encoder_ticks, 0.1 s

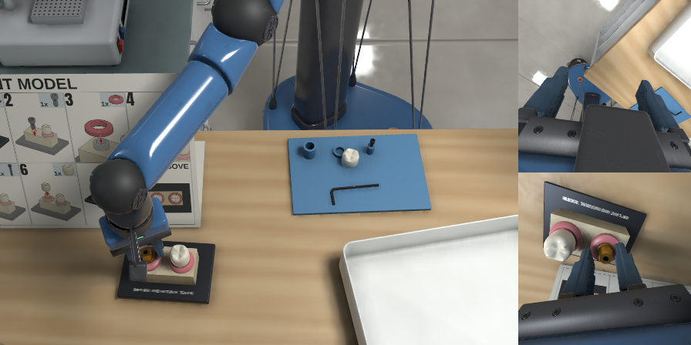R joints 66 40 49 0 -89 125, 312 -745 91, 0 0 -100, -19 -98 0, 30. L joints -21 48 66 0 -114 21, 638 -2 267, 0 0 -100, 0 -100 0, 94. Torso joints 808. Base. Camera 758 -809 1039, -42 28 -86, 56 83 -1
2802,2503,2604,2047,1038,3469,30,1806,2591,2801,2047,752,2290,94,808,0,0,2048

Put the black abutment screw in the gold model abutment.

2798,2490,2670,2046,985,3462,30,1806,2591,2800,2048,752,2290,94,808,0,0,2048
